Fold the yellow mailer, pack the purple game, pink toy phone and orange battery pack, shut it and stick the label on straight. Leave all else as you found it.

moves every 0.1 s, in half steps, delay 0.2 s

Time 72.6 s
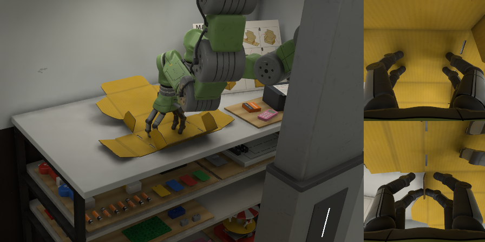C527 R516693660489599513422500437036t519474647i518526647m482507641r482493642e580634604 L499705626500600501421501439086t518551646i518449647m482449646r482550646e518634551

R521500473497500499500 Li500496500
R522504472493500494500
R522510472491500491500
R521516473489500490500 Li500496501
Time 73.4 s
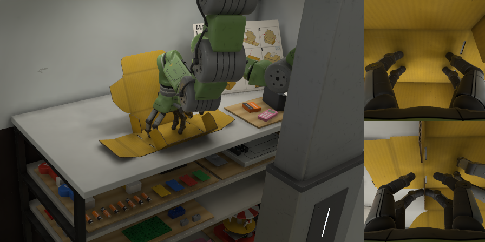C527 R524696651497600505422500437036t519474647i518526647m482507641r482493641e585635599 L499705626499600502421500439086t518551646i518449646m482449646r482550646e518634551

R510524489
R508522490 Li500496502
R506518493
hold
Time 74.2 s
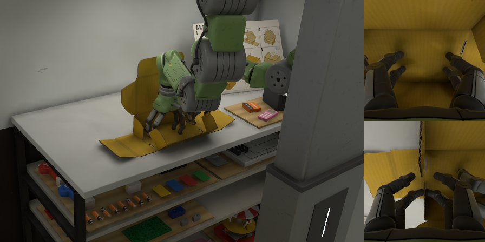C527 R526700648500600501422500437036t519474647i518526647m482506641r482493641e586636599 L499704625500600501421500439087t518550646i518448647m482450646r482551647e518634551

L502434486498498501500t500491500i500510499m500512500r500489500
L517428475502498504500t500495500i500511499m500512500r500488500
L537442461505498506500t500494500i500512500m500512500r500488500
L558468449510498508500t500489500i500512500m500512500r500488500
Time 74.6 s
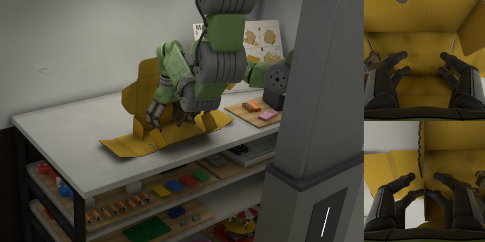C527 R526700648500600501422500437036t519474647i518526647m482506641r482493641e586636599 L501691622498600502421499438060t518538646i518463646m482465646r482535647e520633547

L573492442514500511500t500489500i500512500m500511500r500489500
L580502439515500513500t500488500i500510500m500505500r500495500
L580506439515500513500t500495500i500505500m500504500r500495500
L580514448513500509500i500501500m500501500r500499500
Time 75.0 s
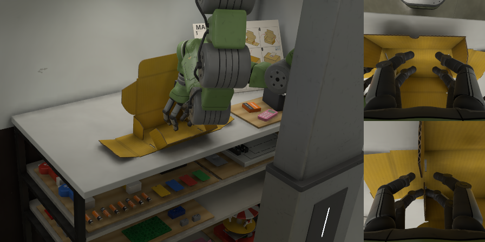C527 R526700648500600501422500437036t519474647i518526647m482506641r482493641e586636599 L517689610489599512422499438032t518524646i518476646m482476647r482524647e525635528

L579524461510502508500t500496499i500507498m500509498r500491498
L566534485506502504500t500498500i500502500m500501500r500499500
L551540505t500496499i500506499m500505499r500494499
R504506498 L539536517t500501501i500498501m500497501r500503501
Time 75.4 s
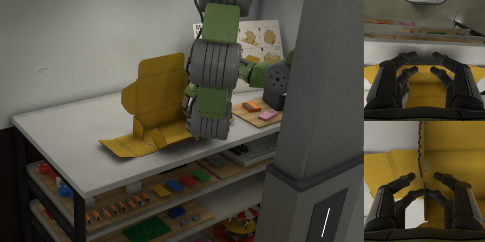C527 R526700648500600501422500437036t519474647i518526647m482506641r482493641e586635599 L532694604483597519421499438026t518521646i518480646m482481646r482520646e524635517

L526528519
L515514513
hold
hold
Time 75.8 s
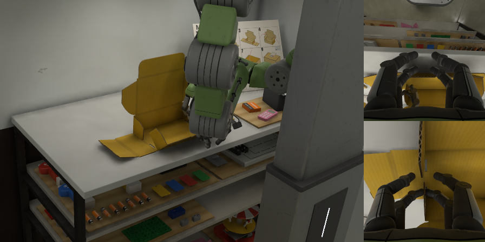C527 R526700648500600501422500437036t519474647i518526647m482506641r482493641e586636599 L537699608484597518421499438028t518522647i518479646m482479646r482521647e525636522

hold
L489496514
L479492527500498500500
L477490532
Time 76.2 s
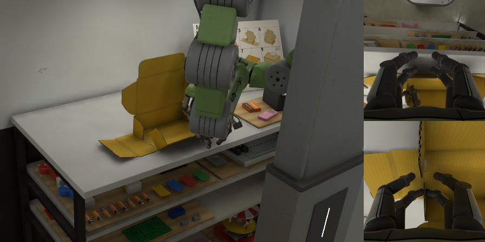C527 R526700648500600501422500437036t519474647i518526647m482506641r482493641e586636599 L535699610484597519421499438028t518522647i518478646m482479647r482522647e525636523

L478492530
L480492524m500499500
L483494521
L483496521
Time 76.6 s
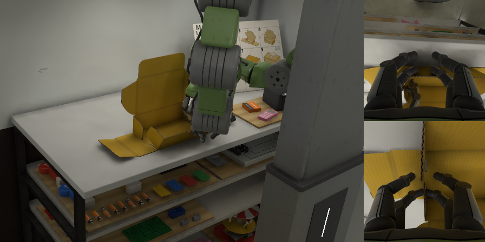C527 R526700648500600501422500437036t519474647i518526647m482506641r482493641e586636599 L531697616484597519422499438028t518522647i518478646m482478646r482522647e526636528

L484498518
L484496518
L486496517
L492496512
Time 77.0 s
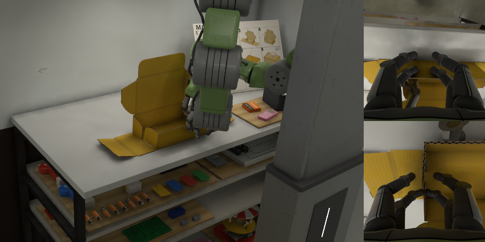C527 R526700648500600501422500438036t519474647i518526647m482506641r482493641e586636599 L527696620484597518422499438028t518522647i518478646m482479646r482522647e526636531

Lm500497501
hold
hold
Rt500515500i500494502 Lm500495502
Rt500522494i500486496
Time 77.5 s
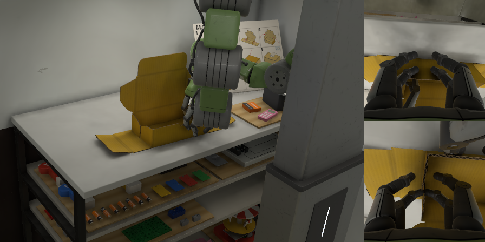C527 R526700648500600501422500438036t519474647i518526647m482506641r482493641e586636599 L526696621484597518422499438028t518522647i518478646m482480646r482522647e526636533

Rt500522493i500485496
Rt500521490i500486495 Lm500495501
Rt500515493i500486494 Lm500494501
Rt499517492i500486494
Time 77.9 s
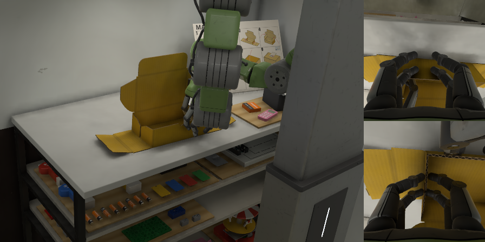C527 R526700648500600501422500438000t519499641i518514644m482506641r482493641e586636599 L526696621484597518422499438028t518522647i518478646m482480646r482522647e526636533

Rt499517491i500486494 Lm500493501
hold
hold
hold
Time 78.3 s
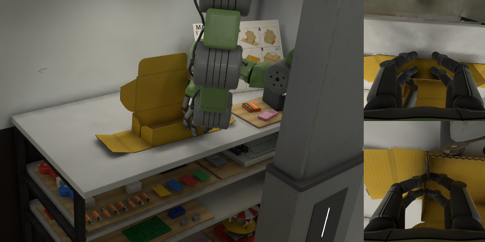C527 R526700648500600501422500438000t518503641i518516645m482506641r482493641e586636599 L526696621484597518422499438028t518522647i518478646m482479646r482522647e526636533

L502474475499500498500
L495452452497500495500
R502502495500498500500 L463458440494500487500m500501500
R503504492503496501500 L429472440489502481500m500504500e498498466
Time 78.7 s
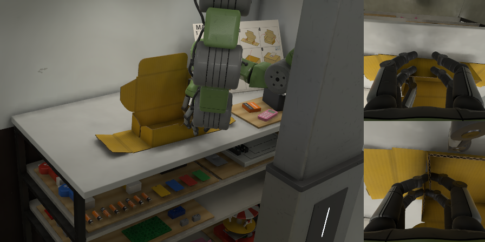C527 R526700648500600500422500437000t518503641i518517645m482506641r482493641e586636599 L525690615487598517422501438028t518522647i518478646m482474647r482522647e526635528

R502504495503496503500 L411478442487502477500m500504499e502498479
R503506497503496503500 L410480447489502476500e504496494
R505506496503494501500 L405484462498502472500
R504506494503494501500 L401492477508502470500
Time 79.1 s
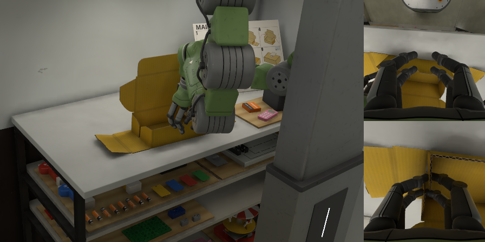C527 R526700648497600503424500435000t518504641i518517645m482506641r482493641e588636597 L506685603505599511422511439028t518522647i518478646m482478646r482522647e526634523

R504508494505496502500 L399496482513500470500
R504508494505496502500 L399500481515500471500
R506508493503494501500 L400504474517500475500
R506508493503494501500 L401510466516500477500
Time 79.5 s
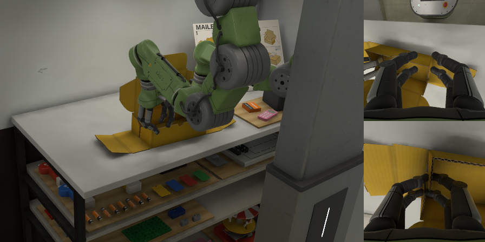C527 R526700647495600506426500433000t518504641i518517645m482506641r482492641e589637595 L487685600526595520426533441028t518522647i518478646m482478646r482522647e521634529

L401514462517500479500
L400518465517498479500
L406530477517498479500
L414544489516500482500
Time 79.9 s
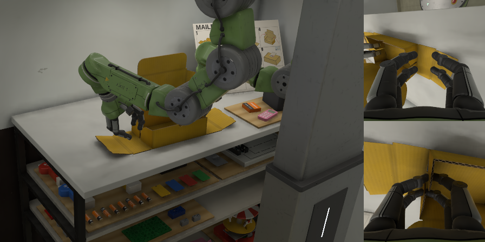C527 R526700647494600507427500431000t518504641i518517644m482506641r482492641e590637595 L463688592545583533435556448028t518522647i518478646m482478646r482522647e506632535

L433548498512500488500
L457546502507498492500
L485540505
L501532506
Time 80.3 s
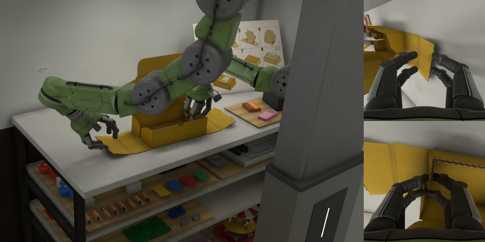C527 R526700647494600507428501431000t518504641i518517644m482506641r482492641e591637595 L450697591553574540442567453028t518522647i518478646m482478646r482522647e486629539

L507518506499500503500
L506506504
hold
hold
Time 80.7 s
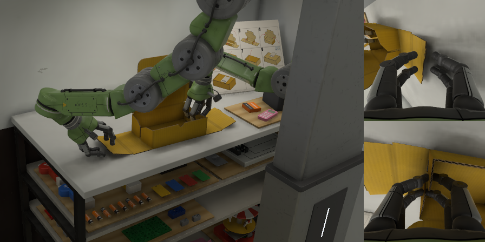C527 R526700647494600507428500431000t518504641i518517644m482506641r482492641e591637595 L450702592553574540442567453028t518522647i518478646m482478646r482522647e485629540

L502498499
hold
hold
L504498500
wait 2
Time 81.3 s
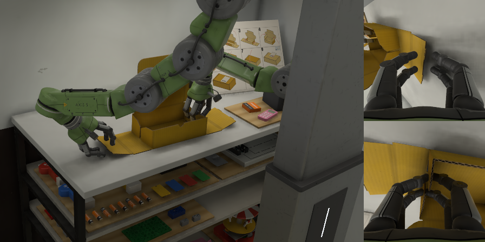C527 R526700647494600507428500431000t518504641i518517644m482506641r482492641e591637595 L451702592553575540442566453028t518522647i518478646m482478646r482522647e485629540

L503500501
hold
L493498514500504500500
L476498540500514500500
L481498550500516500500
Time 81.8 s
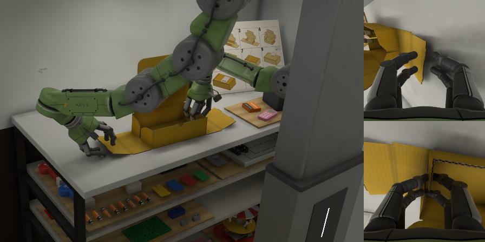C527 R526700647494600507428500431000t518504641i518517644m482506641r482492641e591637595 L451702593553575540442566453028t518522647i518478646m482478646r482522647e484628541

L507500539
L528502522
L533498518
L526490514502500499500
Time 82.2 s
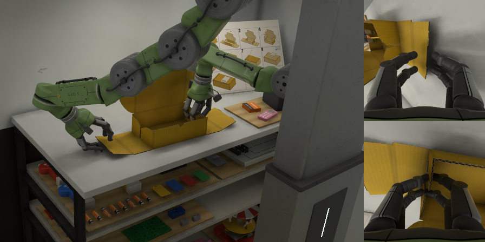C527 R526700647494600507428501431000t518504641i518517644m482506641r482492641e591637594 L449702602557574535438567458028t518522647i518478646m482478646r482522646e478623548

L518478510506500493500
L512464508508500490500
L515448509509500487500
L522436514512500483500t500499499
